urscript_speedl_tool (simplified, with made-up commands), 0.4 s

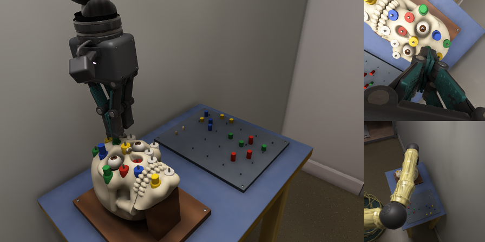R -119 239 376, 0 100 0, -90 0 43, 0. Camera 414, -3 54 84, 100 5 0

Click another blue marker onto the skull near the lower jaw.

speedl(in_tool([-0.099, -0.021, 0.004, -0.01, -0.13, -0.10]), a=5)
rq_move(203)
